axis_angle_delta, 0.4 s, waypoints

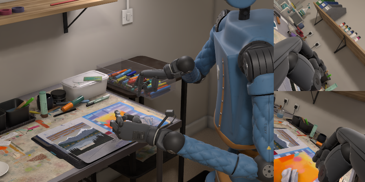R 454 -122 866, 48 14 -87, 86 -27 43, 0, tips 23 44 81, 23 47 124, 6 44 75, -13 40 67. L 533 189 921, 50 -86 12, -86 -51 -6, 0, tips 24 -44 81, 24 -47 124, 6 -44 75, -13 -40 66. Camera 474 1554 1590, 0 -92 -39, -100 1 -1

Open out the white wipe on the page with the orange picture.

right position: 0.0 0.0 -1.0; thumb: 0.0 0.0 0.0; index: 0.0 -0.1 0.0; middle: 0.0 0.0 0.1; ring: 0.0 0.0 0.0
left position: -0.8 -4.7 0.1; rotation: 0.86 -0.37 -0.35 12.6; thumb: 0.0 0.0 -0.1; index: 0.0 0.0 0.0; middle: 0.0 0.0 0.0; ring: 0.0 0.0 0.1
